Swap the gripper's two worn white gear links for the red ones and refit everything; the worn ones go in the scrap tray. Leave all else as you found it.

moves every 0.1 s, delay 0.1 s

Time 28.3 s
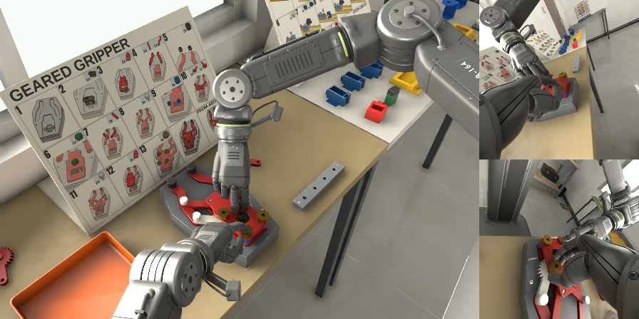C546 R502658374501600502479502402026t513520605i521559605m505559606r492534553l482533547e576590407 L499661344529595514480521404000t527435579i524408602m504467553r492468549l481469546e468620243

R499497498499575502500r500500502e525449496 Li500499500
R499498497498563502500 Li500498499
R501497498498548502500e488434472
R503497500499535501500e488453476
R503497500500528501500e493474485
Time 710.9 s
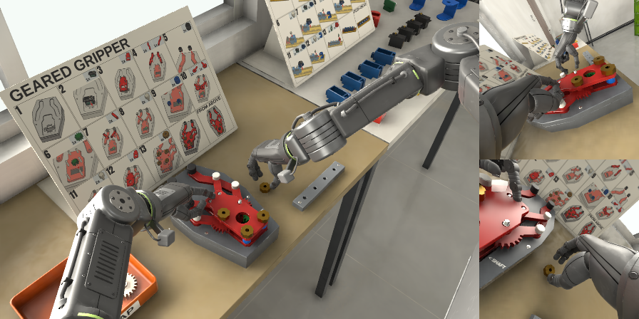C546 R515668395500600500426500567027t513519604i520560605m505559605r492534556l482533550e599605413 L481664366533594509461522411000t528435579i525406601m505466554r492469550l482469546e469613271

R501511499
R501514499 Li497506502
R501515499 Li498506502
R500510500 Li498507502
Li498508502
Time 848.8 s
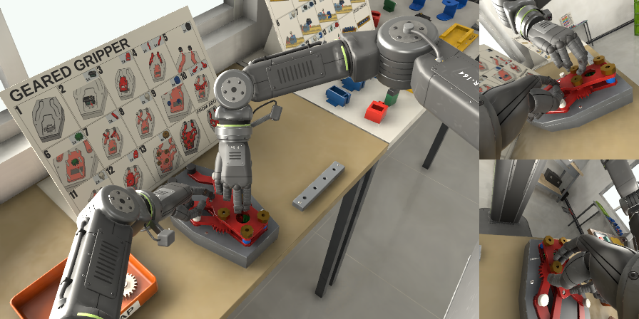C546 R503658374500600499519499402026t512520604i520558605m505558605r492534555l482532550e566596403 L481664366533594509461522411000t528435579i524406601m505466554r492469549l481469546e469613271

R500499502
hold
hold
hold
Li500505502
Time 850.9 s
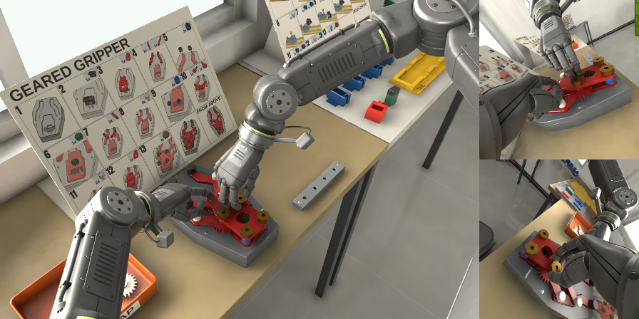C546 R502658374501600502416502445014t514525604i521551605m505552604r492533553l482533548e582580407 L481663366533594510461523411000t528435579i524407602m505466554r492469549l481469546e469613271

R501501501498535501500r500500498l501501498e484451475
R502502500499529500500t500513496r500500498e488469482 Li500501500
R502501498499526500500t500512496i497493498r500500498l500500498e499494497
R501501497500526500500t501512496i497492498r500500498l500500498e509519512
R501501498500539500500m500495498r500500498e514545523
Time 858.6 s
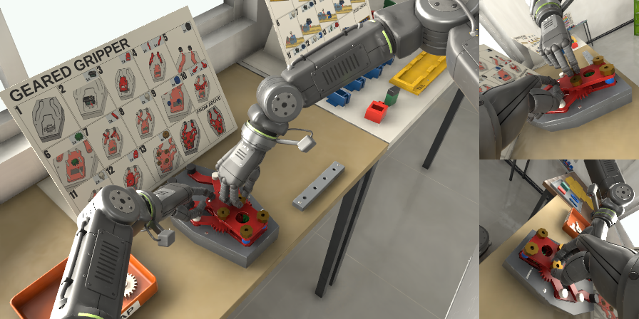C546 R503658374501600502418502442006t512531603i520549604m505550604r492534549l482534544e584582408 L481664366533594509461522411000t528435579i525406601m505466554r492469549l481469546e469613271

R500500498499536501500t502516494i498492497m500492497l500501499e483451477 Li499501500
R501500498499533500500t501514495i498493498m501494498r499501499l500501499e489473486
R501501497499532500500t500512496i499495498m501496498r499501499e502505503 Li500501500
R500501498499532500500t500508498i499496499m500497499e511528515 Li500502501
R500500500500528501500t501505499i500499500m500498500e509534515
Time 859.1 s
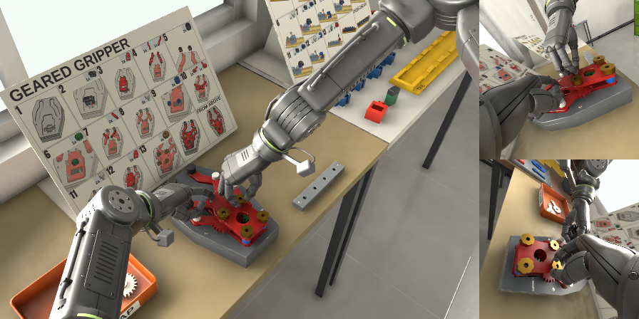C546 R503658374501600500401501485006t511530604i520548604m505550604r491536547l482535543e582573405 L481664366533594509461522411000t528435579i525405601m505466554r492469549l481469546e469613271

R500499501500519501500t502504499m500498500r500500501l500500501
Rt502503499r500500502l501499502 Li499504502
Ri499499500m500499500r500499503
Rt501503500l500499502
Rt501502500r500499502l500500502 Li499503501
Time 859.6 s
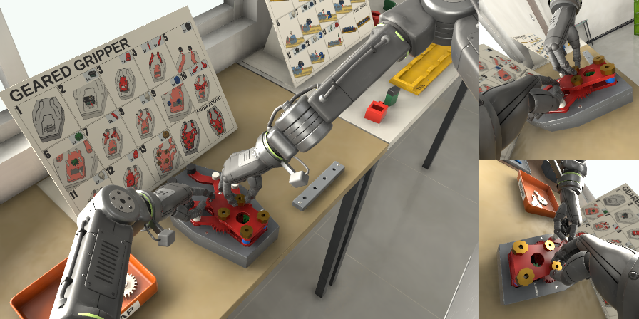C546 R502658374500600500400500502009t512528604i520550606m505550605r491535550l482534545e584579407 L481664366533594509461522411000t528435579i525405601m505466554r492469549l482469546e469613271

Ri500499500l500500502 Li499504501
Rt500501500i500500499m500500499l501500500
Rt500500499i500501500m500501500r500500499l500500499
Rt500499499i500501500m500502500 Li499505502
Rt500499499i500502500m500502500
Rt500497500i500503500m500503500 Li499505502
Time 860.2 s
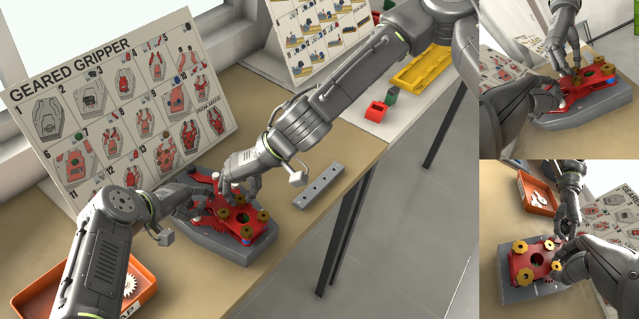C546 R502658374500600500400500502013t512526604i521552605m505552605r491534550l482534545e584579407 L481664366533594509461522411000t528435579i524406601m505466554r492469549l482469546e469613271

Rt500495500i499506500m500506500r500500501l500500501
Rt500495500i499508500m500506500r500500503
Rt501496500r500500502l500500501
Rr500500503l501499503
Ri500503500r500500503
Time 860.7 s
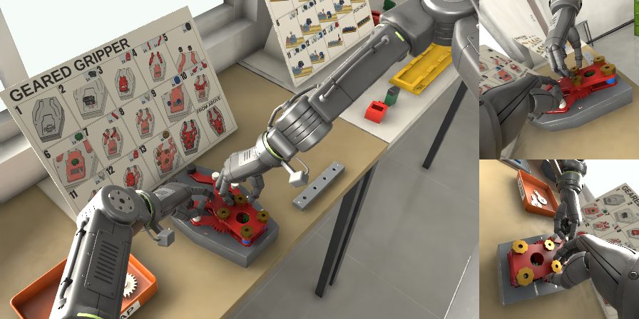C546 R502658374500600500400500502026t512521604i520559605m505558605r492534552l482534547e584579407 L481663366533594509461522411000t528435579i524406601m505466554r492469549l482469546e469613271

Ri500502500m501500500r500500502l500500501
Ri500501500r500500501l500500501
Ri500499500l500500501
Re501506502 Li500503501
R500500499500499500500i500498500
R501499499500497500500e504510504 Li499504502
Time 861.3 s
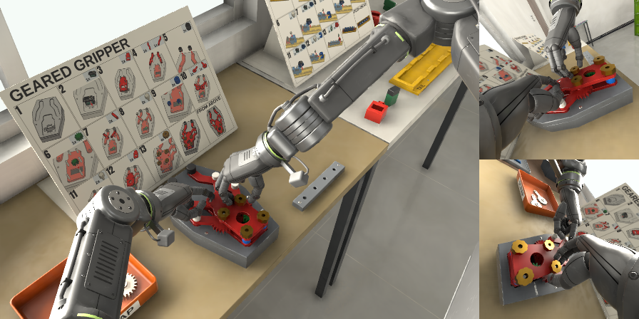C546 R502658374500600500400500502027t513520604i520560605m506558605r492534555l482533550e584580408 L481664366533594509461522411000t528435579i525406601m505466554r492469549l482469546e469613271

R501499499500493500500e505511504
R501499500500489500500e505512504 Li499505502
R501499500500477500500
R501499500500465500500e502503501
R500498500500455500500e504520505 Li499505502
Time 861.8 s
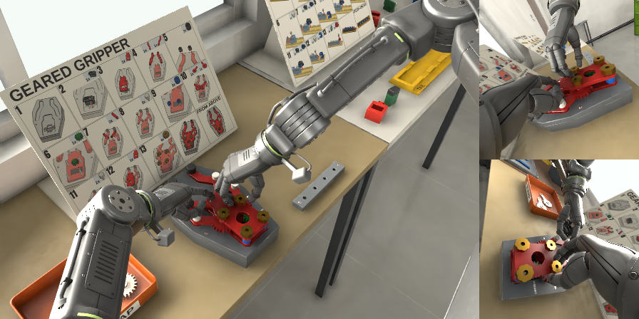C546 R503658374501600501401501485026t513520604i520559605m506558605r492534555l482533550e586583409 L481663366533594509461522411000t528435579i525406602m505466554r492469549l482469546e469613271

R499498500500448501500e501539507
R499498500499442501500 Li499506502
R500499500499438501500 Li499504501
R501499499498435501500 Li499501500
R501500499498433500500e458522488 Li499500500
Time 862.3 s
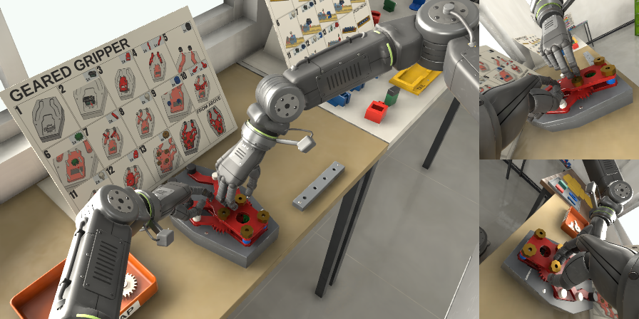C546 R502657375501600502444502417025t513520604i520559605m505557605r492534555l482533550e583597410 L481663366533594510461523411000t528435579i525408602m505466554r492469550l481469546e469613271

R501501498498433500500e451511483
R501501498499437500500e447495478 Le501499503
R501501497499441500500e443472470
R501499499500455500500e451462470
R501499501501472500500 Li500502501
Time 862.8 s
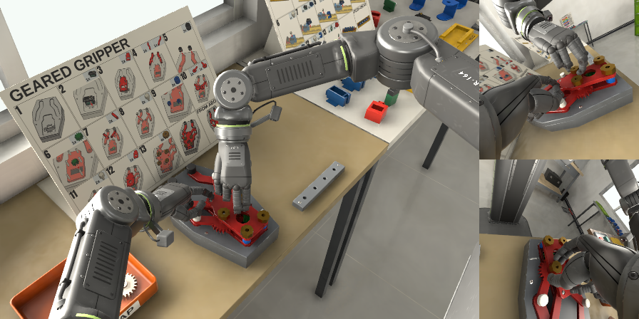C546 R502658374500600499520499402026t513520604i519558605m506558605r492534555l482533550e564594402 L481664366533594509461522411000t528435579i525406601m505466554r492469549l481469546e469613271

hold
hold
Li499504502
Li499504502
hold
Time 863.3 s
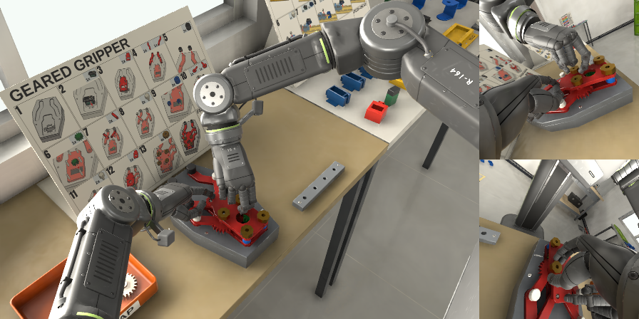C546 R502658374500600500536500407026t513520604i520558605m506558605r492534555l482533550e561590399 L481664366533594509461522411000t528435579i525405601m505466554r492469549l481469546e469613271

Rt500502500i500498500m500497500
R500500499t500504500i500496500m500495500
hold
Rt500503500i500496500m500495500
Rt500501500i500496500m500501500
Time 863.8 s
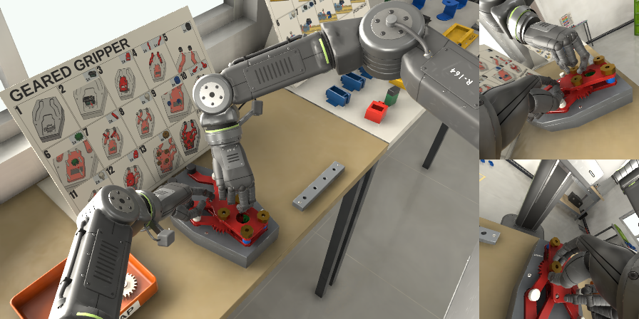C546 R502658374500600500536500407018t513523604i520554605m506553605r492534555l482533550e561590399 L481664366533594509461522411000t528435579i524406601m505466554r492469549l481469546e469613271

R501500500500502500500i501500500m500499500
R501501500500505500500t501509498i500496499m499495498r500500499l500500499 Li499504501
R501500500500510500500t501517495i499493498m499490497r500500497l500500498
R501500500500518500500t502521493i498490497m499489496
R501500500500535500500l501500498e526502516
R501501500500551500500t500514495r500500498l501501498e541507523 Li499505502
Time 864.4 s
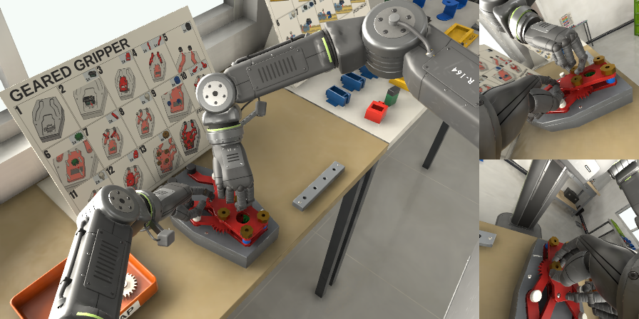C546 R502658374500600500523500403007t514529603i520550604m504549604r492534553l482533548e564590401 L481664366533594509461522411000t528435579i524406601m505466554r492469549l481469546e469613271

R501500500500563500500t500515494m500493497r500500498e551506525 Li499504502
R501500500500568501500t501518493i499492497r500500498l500500498 Li499505502
R501500500500570501500i498491497m500492496r500500498l500500498 Li500503501
R501499499499565502500r500500498 Li500504501
R500499498498546502500m501491496r500500498l500501498e515474499
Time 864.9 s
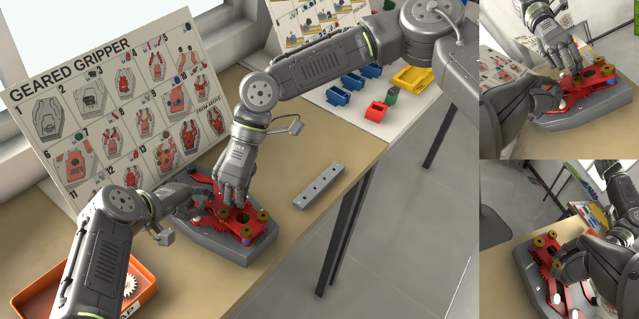C546 R502658374501600502434503425008t513529603i521552605m503549604r492534549l482534545e582585408 L481663366533594509461522411000t528435579i525407601m505466554r492469549l481469546e469613271

Rr500501498 Li499502501
Rt502521492l500501499 Li499500501
R501503497
Rr499501499
Rt502517494i498489497m500495498 Li500501500
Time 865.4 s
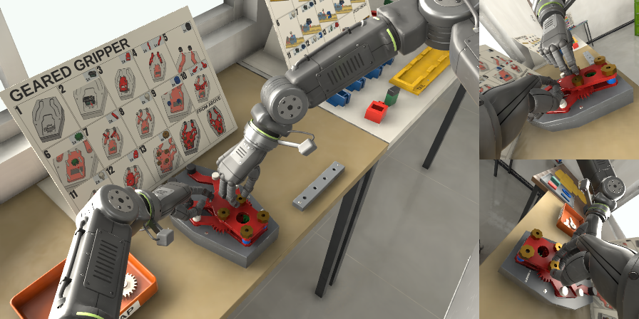C546 R502658375501600500419500441006t513529603i520552605m505544603r492535547l481535543e584582408 L481663366533594509461523411000t528435579i524406602m505466554r492469549l481469546e469613271

Rt502515495i499490497m500498500
Rt501513495i499491497m500503500r500501500
Rt500504498i498496498m500508501r500499503l501499502
Rt499494501i498503500m501514503r500500506l501499504
Rt499490501i499506500m501515503r500500506l501498505
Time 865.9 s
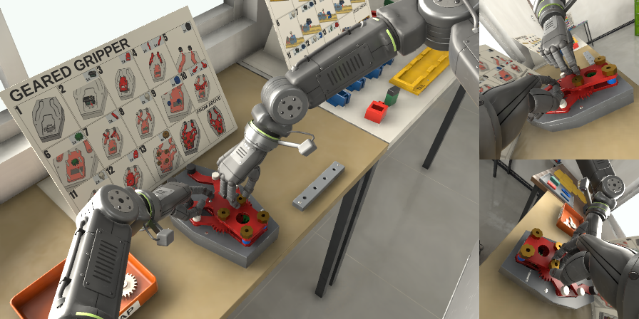C546 R502658375501600499419500442007t514529603i521553605m504545602r492535549l481534544e584582408 L481663366533594509461523411000t528435579i525406601m505466554r492469549l481469546e469613271

Rm501512502r500499505l501499505
hold
Rm500502500r500499502
hold
hold
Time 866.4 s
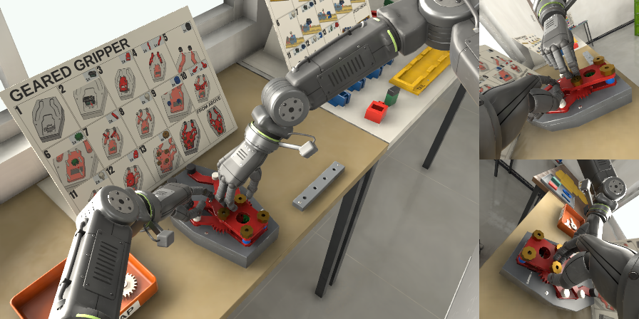C546 R502658374500600500419500441026t513520604i520559605m505559605r492534555l482533550e584582408 L481663366533594509461522411000t528435579i525407601m505466554r492469549l481469546e469613271

hold
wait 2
Re501507502
R501499500500499500500
R501499500500496500500
R501498500500492500500
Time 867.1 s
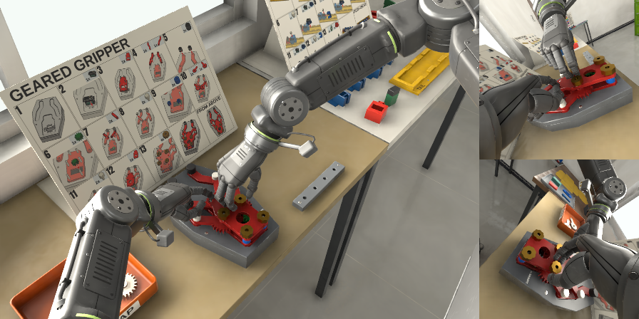C546 R502658374500600500420500440026t513520604i520559605m505559605r492534556l482533550e585583408 L481663366533594509461523411000t528435579i525407601m505466554r492469549l481469546e469613271

R501498500500480500500
R501499500501462500500
R500499501500445500500e473534497
R500500500499434500500
R500500499498432500500e450520483
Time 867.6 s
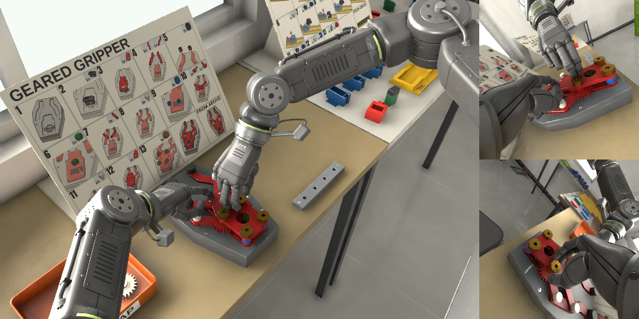C546 R502657375501600502461502408026t513520604i520559605m505559605r492534556l482533550e579593409 L481663366533594509461522411000t528435579i525407601m505466554r492469549l481469546e469613271

R501501498499436500500e449511479
R501501497499441499500e446488471
R501500498500456499500e456477472
hold
R500499501501489500500
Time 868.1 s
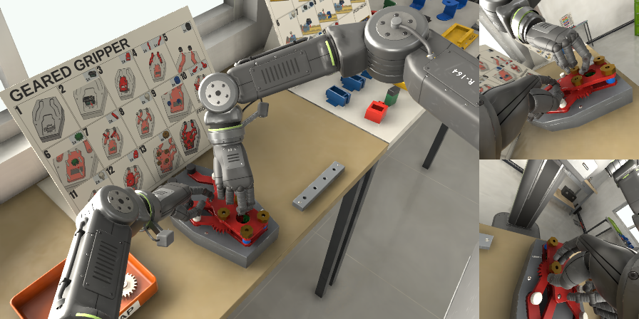C546 R502658374501600500533500405026t513520604i520559605m505559605r492534556l482533550e562591400 L481663366533594509461523411000t528435579i525406601m505466554r492469549l481469546e469613271

hold
hold
hold
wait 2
Rt500503500i500498500m500498500
R502500500t500505500i500496500m500496500
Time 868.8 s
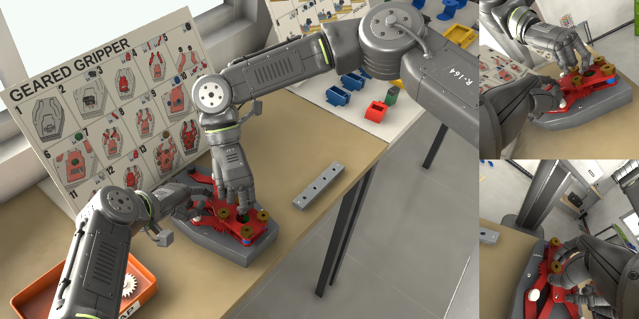C546 R502658374500600501536500407026t513520604i520558605m505559605r492534556l482533550e560590399 L481663366533594509461523411000t528435579i525407601m505466554r492469549l481469546e469613271

Rt500505500i500496500m500496500
Rt500504500i500496500m500496500
R501500500500502500500t500504500i500496500m500496500
R501500500500504500500t500503499i500499500m500499500
R501501500500509500500t501513496i499495498m500495498r500500498l500500498e504498502
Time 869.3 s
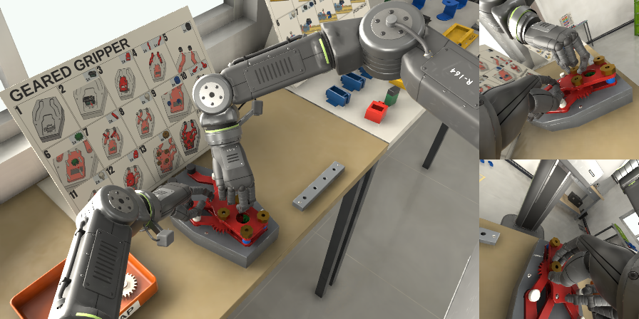C546 R502658374500600501534500406016t513524605i520553605m505554605r492534556l482533550e561590399 L481663366533594509461522411000t528435579i525407601m505466554r492469549l481469546e469613271

R501501500500515500500t502521493i498490497m500491496l501500498
R501501500500528500500t502522492i498489497m499490496r500500497
R501501500500540500500l501501498e532506519
R502501499500549500500r500500498e543513524
R502501499499553501500t503520492m501493497r500500498l500500498
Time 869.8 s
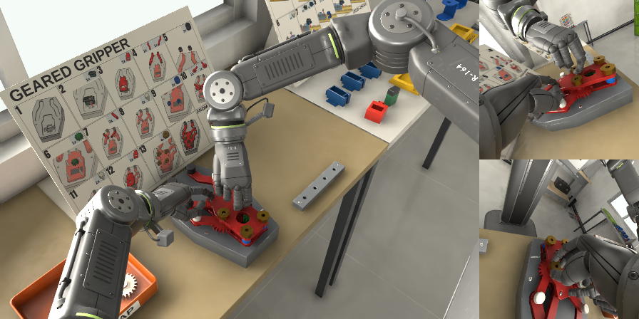C546 R502658374501600502495502400007t511530603i521551605m504548603r492534552l482534547e569590404 L481664366533594509461522411000t528435579i525406601m505466554r492469549l481469546e469613271

R502500499499554501500i498490497r500500498l500500498
R502500498499552502500m501493497r500500498
R502500498499538501500r500500498l500501498
Rr500500498
R502500497t507515495m500494498r500501498l500501498
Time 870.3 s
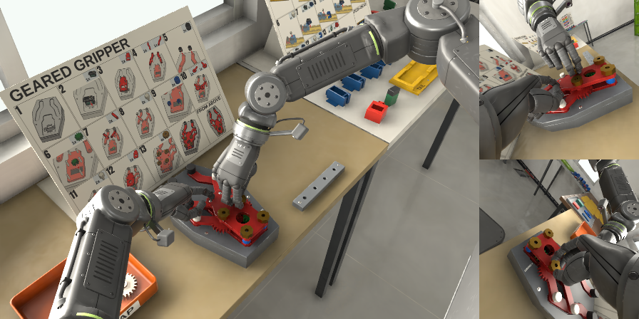C546 R502658375500600501440501420005t507532602i522551605m505548604r492534550l482534545e582587409 L481663366533594509461522411000t528435579i525406601m505466554r492469549l481469546e469613271

Rt507511497i497491497m500498499
Rt506505500i497492498m500501501
R503500495500500501500t505502500i497492498m500503501r499501499
Rt504502500i498493498m500503501
Rt504503500i499494499m501503501r499501501l501500501
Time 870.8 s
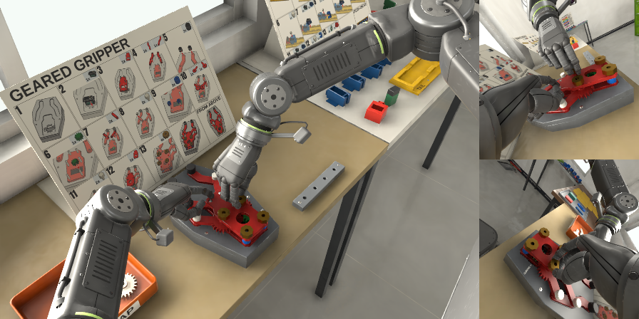C546 R502658375501600500437500422007t509530604i521553606m504546604r492535547l481535543e582587409 L481664366533594509461522411000t528435579i525406601m505466554r492469549l481469546e469613271

Rt504503500r500500502l501499502
Rt503503499i499496499m501502500r500499503l501499502
Rt501502499i499499499m500500499l500499502
Rt501500500i499503500m500501500r500499502l500499502
Rt501497500i499505500m500504500r500499502l501499502
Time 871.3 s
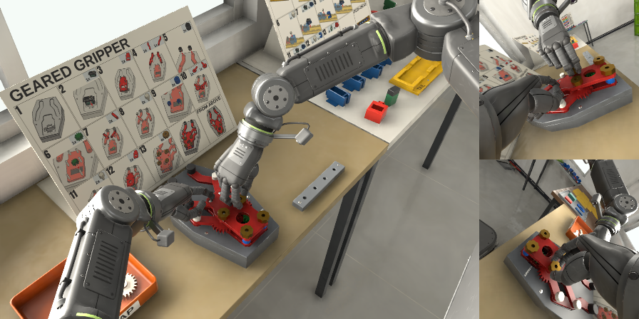C546 R502657374500600500437500422013t510526604i521553605m504551605r492534551l481534546e583587409 L481663366533594509461522411000t528435579i525406601m505466554r492469549l481469546e469613271

Rt502494500i499507500m501507500r500500503l501500503
Ri499504500r500500503l501500503
Ri499502500
Rr500500502
Rm500502500
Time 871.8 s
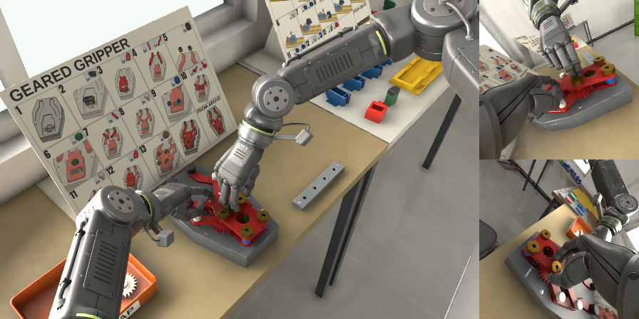C546 R503658374500600500437500422025t512520605i520559605m505557605r492534555l482533550e583587409 L481663366533594509461522411000t528435579i525406601m505466554r492469549l481469546e469613271

hold
hold
hold
hold
R500500500500498500500
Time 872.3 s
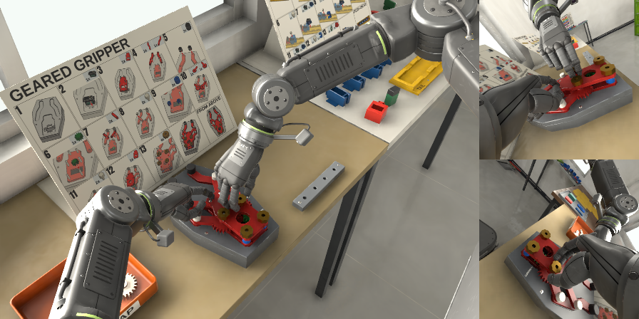C546 R502658374500600500437500422026t512520605i519559605m505558605r492534556l482533550e583587409 L481663366533594509461522411000t528435579i525406601m505466554r492469549l481469546e469613271

R500500500500496500500
R500499500500493500500e493501498
R501499500501487500500
R501499499501473499500
R501499499501459499500
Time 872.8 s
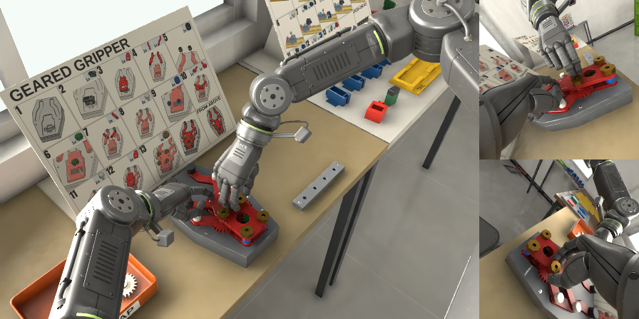C546 R502657374500600500445500417026t512520605i519559605m505558605r492534556l482533550e581588408 L481663366533594509461522411000t528435579i525406601m505466554r492469549l481469546e469613271

R501500499500449499500e465519489
R500500500499445500500
R500500499499445500500e456511480
R501500498499448500500e453493474
R501500499500462500500e463483476
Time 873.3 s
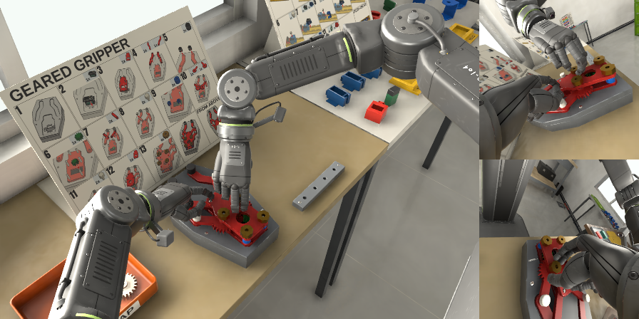C546 R502658374500600500511500401026t512520605i519559605m505559605r492534556l482533550e566594403 L481663366533594509461522411000t528435579i525406601m505466554r492469549l481469546e469613271

hold
hold
hold
hold
hold
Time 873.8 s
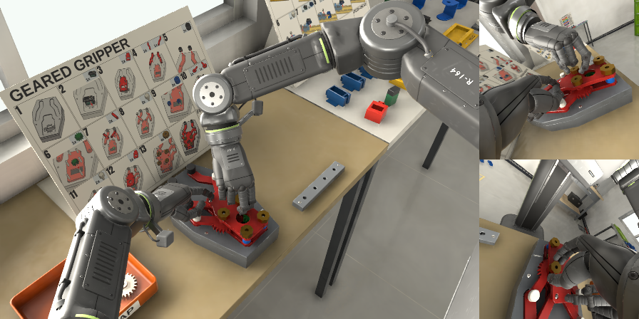C546 R502658374500600500536500407026t512520605i519559605m505559605r492534556l482533550e561590399 L481663366533594509461522411000t528435579i525406601m505466554r492469549l481469546e469613271

hold
hold
hold
hold
hold
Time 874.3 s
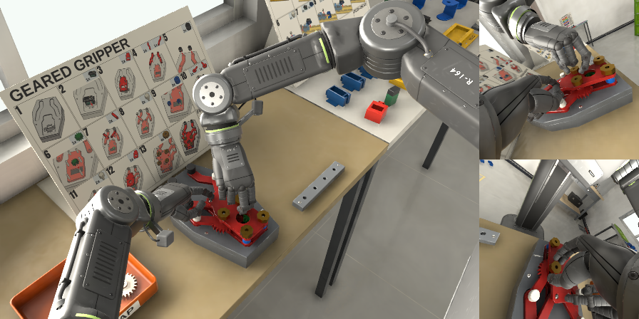C546 R502658374500600500535500407026t512520605i519559605m505559605r492534556l482533550e561590399 L481663366533594509461522411000t528435579i525406601m505466554r492469549l481469546e469613271

hold
hold
hold
hold
hold
hold
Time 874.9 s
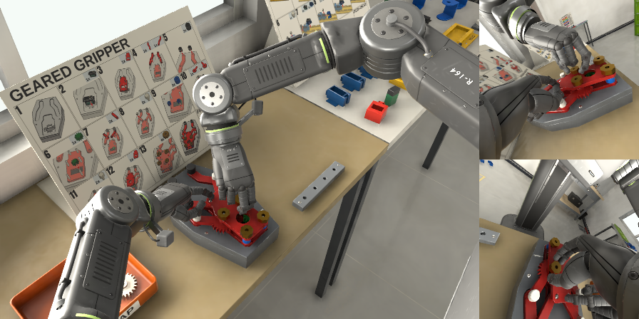C546 R502658374500600500535500407026t512520605i519559605m505559605r492534556l482533550e561590399 L481663366533594509461522411000t528435579i525406601m505466554r492469549l481469546e469613271

hold
hold
hold
hold
hold
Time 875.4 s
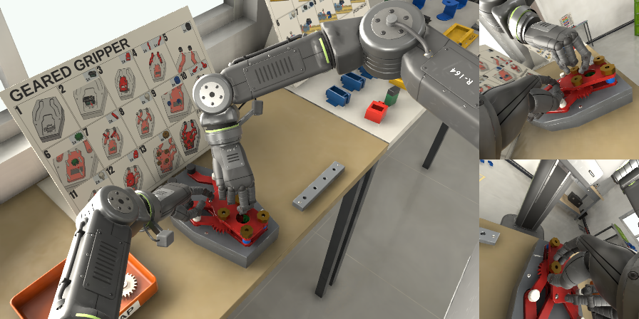C546 R502658374500600500535500407026t512520605i519559605m505559605r492534556l482533550e561590399 L481663366533594509461522411000t528435579i525406601m505466554r492469549l481469546e469613271

hold
hold
hold
hold
hold
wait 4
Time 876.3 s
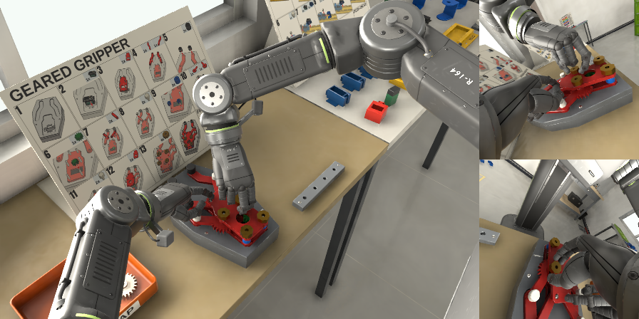C546 R502658374500600500535500407026t512520605i519559605m505559605r492534556l482533550e561590399 L481663366533594509461522411000t528435579i525406601m505466554r492469549l481469546e469613271

hold
hold
hold
hold
hold
hold
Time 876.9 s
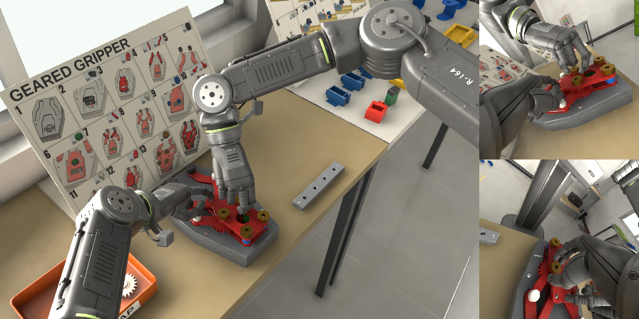C546 R502658374500600500535500407026t512520605i519559605m505559605r492534556l482533550e561590399 L481663366533594509461522411000t528435579i525406601m505466554r492469549l481469546e469613271

hold
hold
hold
hold
hold
hold
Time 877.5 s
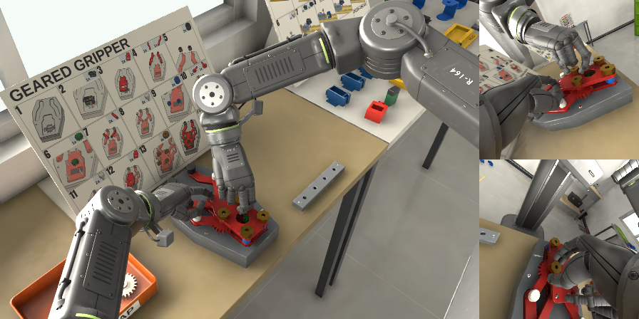C546 R502658374500600500535500407026t512520605i519559605m505559605r492534556l482533550e561590399 L481663366533594509461522411000t528435579i525406601m505466554r492469549l481469546e469613271

hold
hold
hold
hold
hold
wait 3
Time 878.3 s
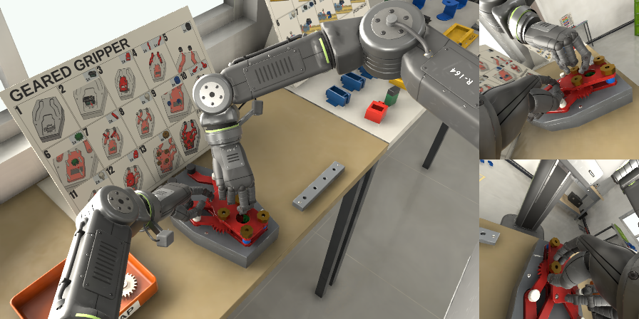C546 R502658374500600500535500407026t512520605i520559605m505559605r492534556l482533550e561590399 L481663366533594509461523411000t528435579i525407601m505466554r492469549l481469546e469613271

hold
Rt500501500i501499500
R501500500t500506500i501495500m500496500
R501501500i500495500
Rt500505500i500494500m500496500
Rt500505500i500496500m500496500
R501500500500502500500t500502499i500499499m500499500
R501501500500504500500t501511497i499494498m500495498r500500499l500500499
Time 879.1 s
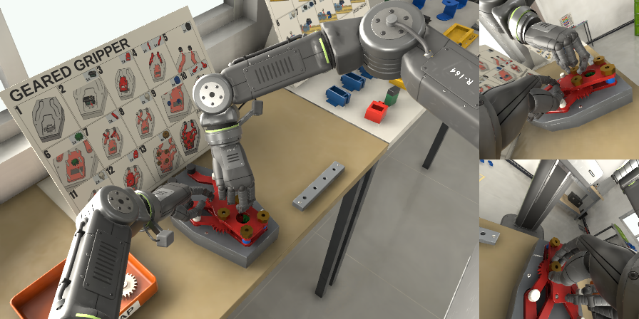C546 R502658374500600500535500406016t512524605i520553606m505554605r492534556l482533550e561590399 L481663366533594509461523411000t528435579i525407601m505466554r492469549l481469546e469613271

R501501500500509500500t502520494i498490497m500491497r500500497l500500498
R501501500500516500500t503524491i498488496m500489496l501500498
R501502500500534500500r500500497l501501498
R502502500500553500500l501501498e542508524
R502501500500567500500t504521492r500500498e554507527
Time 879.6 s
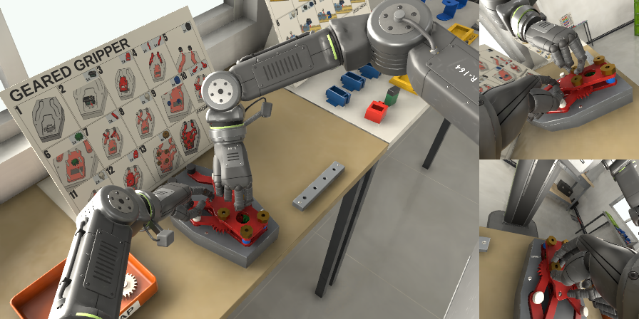C546 R502658374501600502495502400007t509530603i522550605m505549604r492534552l482534547e567589403 L481664366533594509461522411000t528435579i525406601m505466554r492469549l481469546e469613271

R502501499499573501500i497490497r500500498l500500498
R502500499499574502500r500500498
R502500498499571502500t507513495i497490497m500496498r500500498l500500498
R504499496498552502500t507505499i497491498m501500500r500500498
R504500495498530502500t510502501i497497499m500498500l500501498
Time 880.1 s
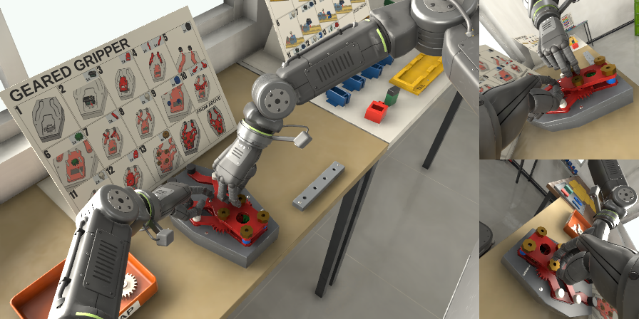C546 R502658375501600502420502440000t502536600i522547604m505548604r492534549l481534544e582580407 L481663366533594509461523411000t528435579i524406601m505466554r492469550l481469546e469613271

Rt511499502i497500500m500499500r499501499
Ri498499500l501500500
Rt509499501i499501500m501500500r499502501
Rt506501500m501500501r500501502l501499502
R501500498r500500502l501499502
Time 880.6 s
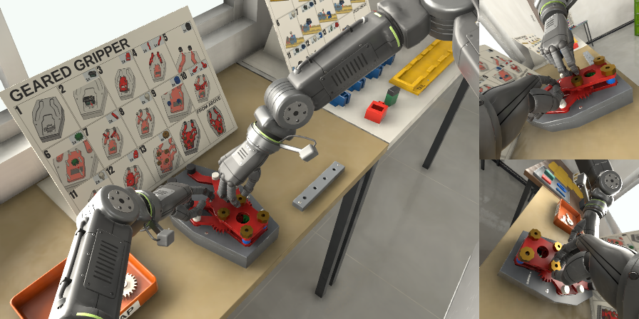C546 R502658374500600501414501448010t511527604i520549605m505550605r492535550l481534545e583576406 L481663366533594509461522411000t528435579i525406601m505466554r492469549l481469546e469613271

Rt503503500i499500500m501499500r500499502l501499502
Rt502504499l501500502
Rt501502500i499501500m501501500r500500502l501500502
Rt501497500i500504500m500505500r500500503l500500503
Rt501495500i500506500m500507500r500499504l500499503
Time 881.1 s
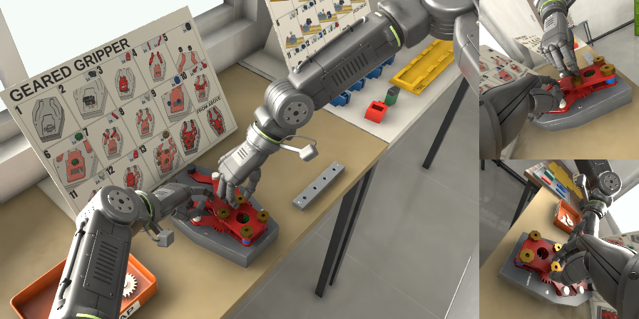C546 R502658374500600501414501448019t513523605i520555606m505555606r492534553l482533548e583576406 L481663366533594509461522411000t528435579i525407601m505466554r492469549l481469546e469613271

hold
hold
Ri500502500
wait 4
Re501506502
hold
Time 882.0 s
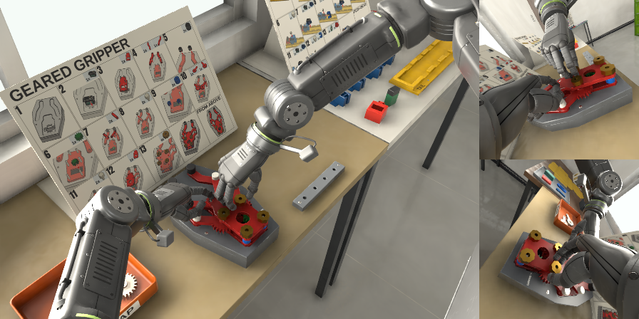C546 R502658374500600501414501448026t513521605i520559605m505559605r492533556l482532550e583577406 L481663366533594509461523411000t528435579i525407601m505466554r492469549l481469546e469613271

R501499500500499500500e504512505
R501499500500497500500
R501499500500493500500
R501499500500485500500
R500498500500466500500
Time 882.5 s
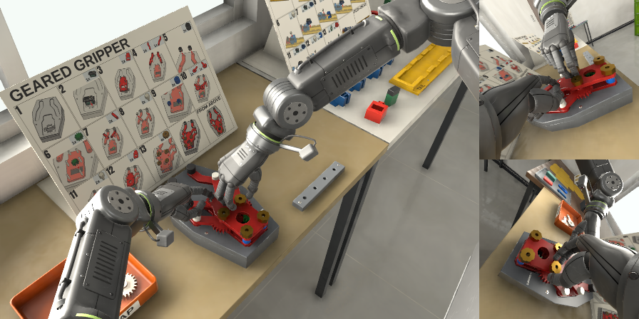C546 R502658374500600501417501445026t513521605i520559605m505559605r492533556l482532550e584582408 L481663366533594509461523411000t528435579i525407601m505466554r492469549l481469546e469613271

R500498500500446499500e483543503
R501499500499431499500
R501500499498426500500e453527486
R501500498497431500500
R500500497498437500500e450504476
